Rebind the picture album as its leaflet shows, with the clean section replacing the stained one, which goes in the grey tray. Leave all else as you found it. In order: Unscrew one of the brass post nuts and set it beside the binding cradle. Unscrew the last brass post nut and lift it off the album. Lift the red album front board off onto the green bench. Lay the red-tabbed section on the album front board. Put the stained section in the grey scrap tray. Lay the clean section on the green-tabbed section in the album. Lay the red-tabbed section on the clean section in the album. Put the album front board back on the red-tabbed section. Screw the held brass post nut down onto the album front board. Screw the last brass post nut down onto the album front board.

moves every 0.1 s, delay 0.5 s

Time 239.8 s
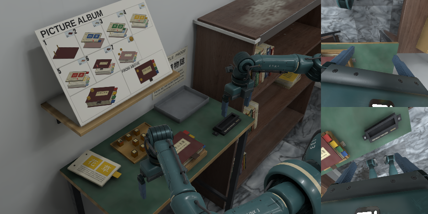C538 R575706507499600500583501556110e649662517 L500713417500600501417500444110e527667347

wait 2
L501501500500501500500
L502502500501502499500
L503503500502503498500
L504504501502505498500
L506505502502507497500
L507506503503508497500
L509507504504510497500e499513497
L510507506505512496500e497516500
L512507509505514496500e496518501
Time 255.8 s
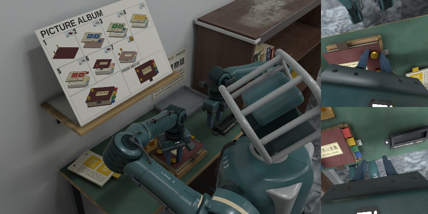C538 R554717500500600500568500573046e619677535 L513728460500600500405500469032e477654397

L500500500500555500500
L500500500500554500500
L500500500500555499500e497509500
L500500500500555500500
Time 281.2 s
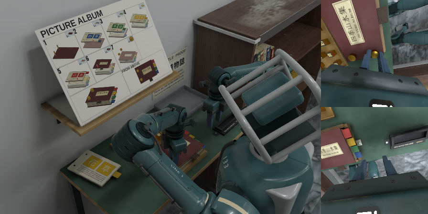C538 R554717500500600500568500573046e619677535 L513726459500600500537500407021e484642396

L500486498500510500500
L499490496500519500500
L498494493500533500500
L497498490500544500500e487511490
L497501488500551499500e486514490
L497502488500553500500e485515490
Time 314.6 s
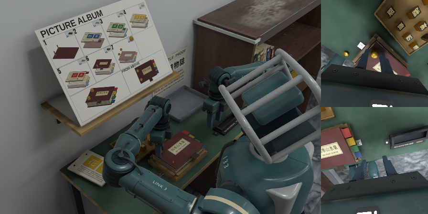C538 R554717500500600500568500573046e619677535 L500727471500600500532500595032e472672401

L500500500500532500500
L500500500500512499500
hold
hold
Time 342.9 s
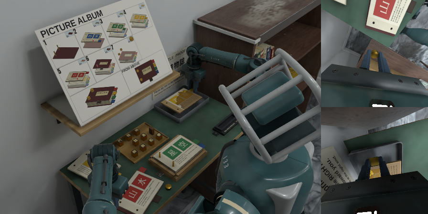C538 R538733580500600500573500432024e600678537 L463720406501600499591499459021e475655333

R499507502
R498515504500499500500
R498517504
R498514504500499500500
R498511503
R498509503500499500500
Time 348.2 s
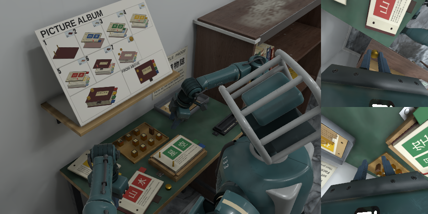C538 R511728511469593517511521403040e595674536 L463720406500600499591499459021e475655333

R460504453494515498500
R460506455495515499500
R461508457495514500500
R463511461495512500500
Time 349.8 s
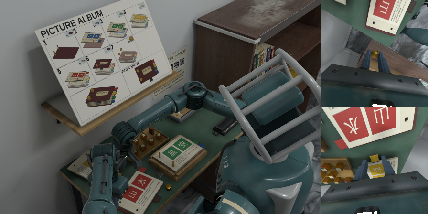C538 R461735451482598511448500414040e531676492 L463720406500600500591499459021e475655333

R499509501493500489500
R500506500496500493500
hold
R500500500
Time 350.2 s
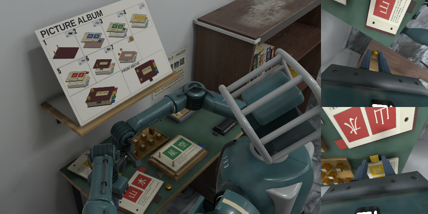C538 R461736452485599509448500414040e530677491 L463720406500600500591499459021e475655333

hold
hold
hold
hold
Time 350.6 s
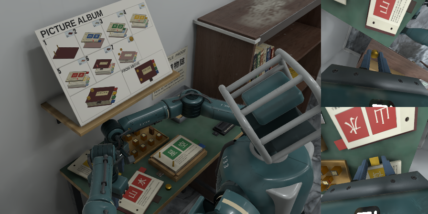C538 R461739452500600500449500414040e528682486 L463720406501600499591499459021e475655333

R500500501
hold
hold
hold
R500500500500500500460
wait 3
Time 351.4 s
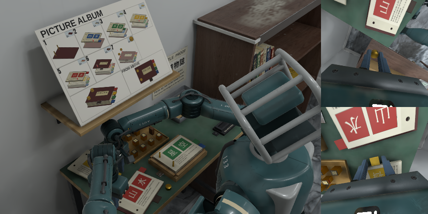C538 R461739452500600500449500414040e528682486 L463720406501600500591499459021e475655333

hold
hold
R500498500502500502500
R500495500504500507500
R500493500506500511500
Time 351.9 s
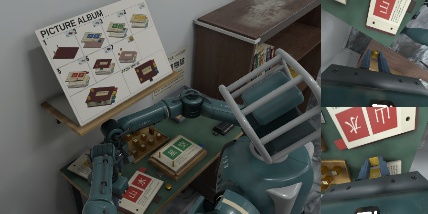C538 R461739452500600500449500414025e528682486 L463720406501600500591499459021e475655333

R500492500507500512500
R500493500506500509500
R500496500503500505500
hold
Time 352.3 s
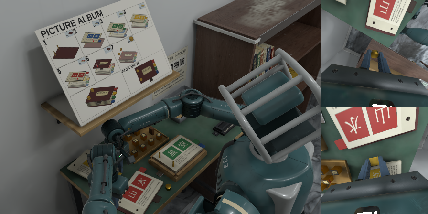C538 R461739452497600502449500414024e528682487 L463720406501600499591499459021e475655333

hold
R511495506501494499500
R524489513503487498500
R536482521503481497500
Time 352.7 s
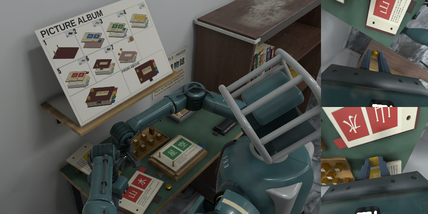C538 R461736452483598510449500414024e530677491 L463720406501600500591499459021e475655333

R544479525502477496500 L501500502
R548478529501476494500 L508500512500504500500
R549479532500476493500 L516499525500508500500
R550482535499476494500 L524500539500512500500
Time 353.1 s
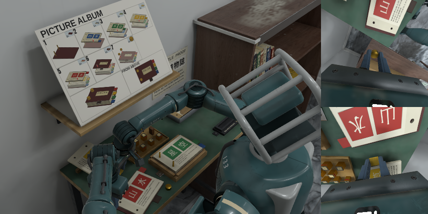C538 R464735454483598511454501411024e532676494 L463720406501600500591499459021e475655333

R552486536499476494500 L529500549500514500500e493485549
R552492536499475494500 L532500553501516500500e496485555
R552496536499473495500 L533499553501516500500
R552500536499473496500 L533500552501516500500
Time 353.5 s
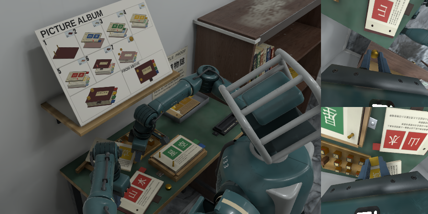C538 R483726465486599508487506401024e544671510 L465720409501600500589499455021e474655335

R551504536499473496500 L530500549501515500500
R550507536500473495500e556511515 L525500540501512500500
R546508533500475495500e554508510 L517500528501508500500
R536506525500480496500 L508499513
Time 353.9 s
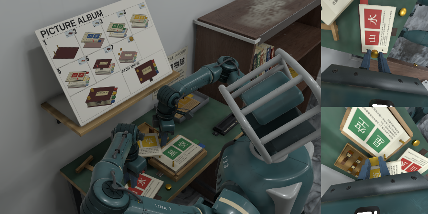C538 R505721480491600503524505403024e564670526 L478720430500600499577499437021e471649355

R525505517500486497500 L502499504500501500500
R512503509500492499500 L499500500
R504501503
R500500500500500500500
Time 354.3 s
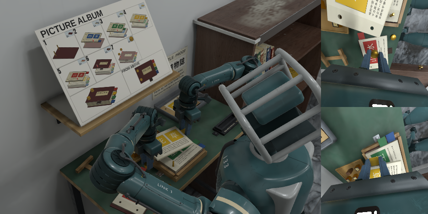C538 R527723496496600500560502420024e589675536 L490720449500600500563500423021e473648377

hold
hold
hold
hold
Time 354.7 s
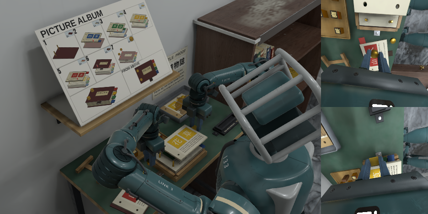C538 R536725502499600500574500433024e602677537 L491720452500600500562500421021e474648381

R496500495
R491500490
R489500488
R490500489
R494500493
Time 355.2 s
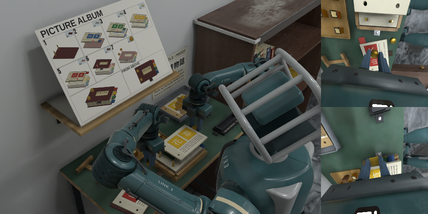C538 R536725502500600500574500432024e602677537 L491720451500600500562500421021e474648381

hold
R500499500
hold
hold
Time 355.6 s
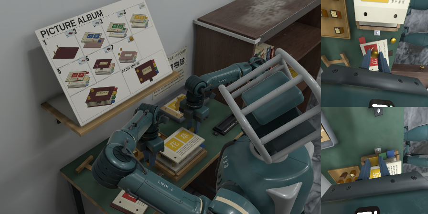C538 R532725498500600500574500432024e598677537 L491720451500600500562500421021e474648381

hold
hold
R499502501
R499503501
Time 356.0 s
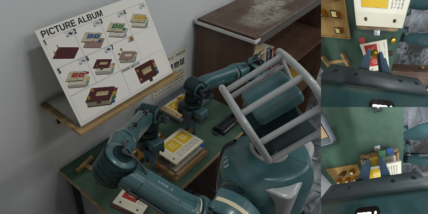C538 R531725497500600500574500432024e595677537 L491720451500600500562500421021e474648381

hold
R500501500
hold
hold
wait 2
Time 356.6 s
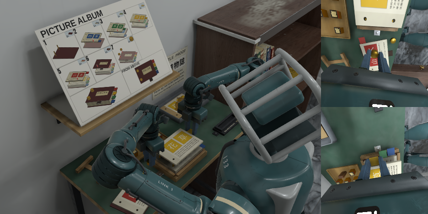C538 R531726497500600500574500432024e595677537 L491720451500600500562500421021e474648381

R500500500
R500502500
R500504500
R500504500
R500503499
R500502499
hold
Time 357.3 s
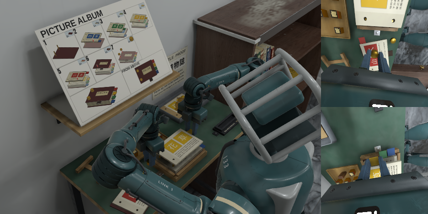C538 R531726497500600500574500432024e595677537 L491720451500600500562500421021e474648381

hold
hold
hold
hold
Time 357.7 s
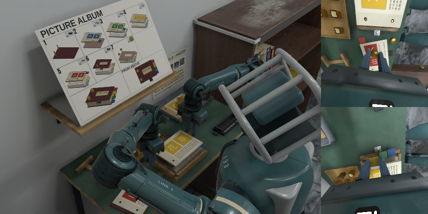C538 R531728497500600500574500432024e595678537 L491720451500600500562500421021e474648381

R500500500
R500502500
R500503500
hold
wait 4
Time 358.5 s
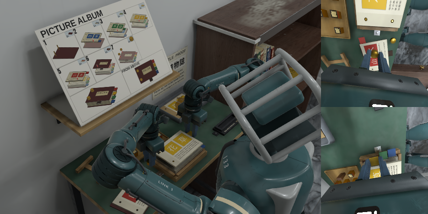C538 R531729497500600500574500432024e595678537 L491720451500600500562500421021e474648381

R500500500
R500501500
R500504500
R500508500
R500510500
R501509500
R500505500
hold
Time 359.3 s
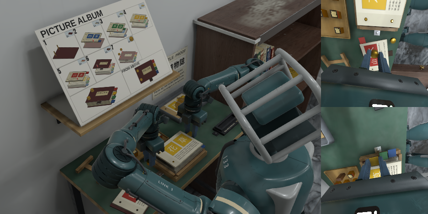C538 R531730497500600500574500432024e595678537 L491720451500600500562500421021e474648381

R500500500500500499500
hold
hold
R500501500500500499516
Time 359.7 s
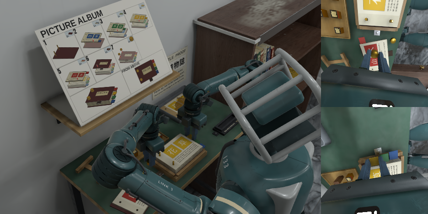C538 R531733497499600500574500432024e595680537 L491720451500600500562500421021e474648381

hold
hold
hold
R500495500 L503498495500501500500
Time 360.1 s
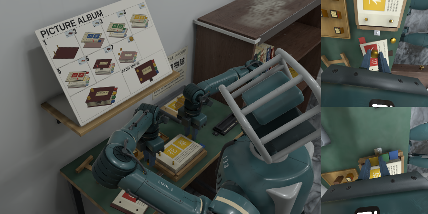C538 R531733497499600500574500432024e596680537 L491720451500600500562500421021e474648381

R500488500 L509494485500503500500e502493487
R498484498 L516490474500505500500e502489477
R495486495500501500500 L521486465500507499500e502489470
R486488488501502500500 L524485460500508499500
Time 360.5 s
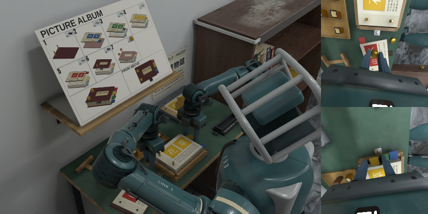C538 R531734497500600500574500433040e595680537 L491720451500600500562500421021e474648381

R475488478501503500500 L525485460500508500500
R465488468501503500500e451486487 L521487465499506500500
R459490462500504500500e445485481 L516490474499505499500
R455491459500504500500 L510494483
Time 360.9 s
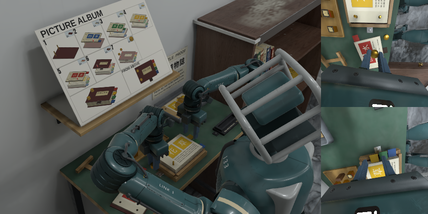C538 R531729497500600500574500432040e595679537 L496717443500600500557500418021e474645375

R454493460501503501500 L504497493
R456499462501500501500
R461507467501496501500
R464518473501490501500
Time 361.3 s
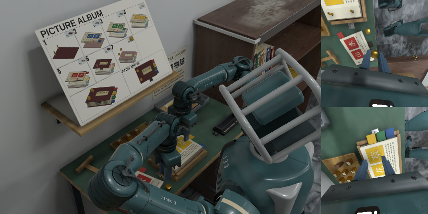C538 R519724486501600501571500429040e580674534 L506711427500600500549501413021e475642361

R467527480500483501500
R472530487499480500500
R478527494498482499500
R486518498498487500500
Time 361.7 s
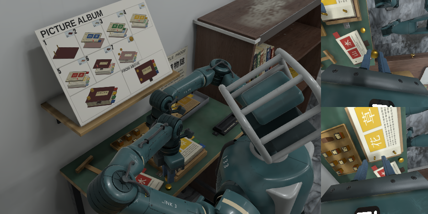C538 R500722469501600502569501428040e556670522 L507710424500600500547500412021e476641358

R494508500
hold
R500500500500500500500
hold
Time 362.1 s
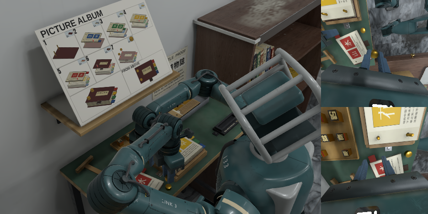C538 R486733461501600502584500446040e543676511 L507710425500600500547500412021e476641358

hold
R500505500
R500510500
R500512500
R500511500
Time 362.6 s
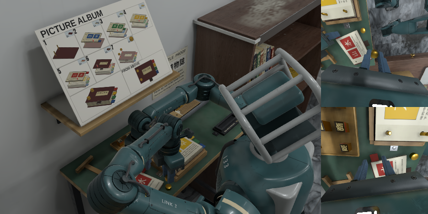C538 R484736461501600500588500453040e541679509 L507710425500600500547500412021e476641358

R500509500
R500507500
R500504500
hold
hold
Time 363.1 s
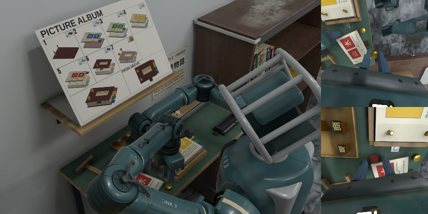C538 R484739461501600500588500453040e541681509 L507710425500600500547500412021e476641358

R500500500500500500460
hold
hold
hold
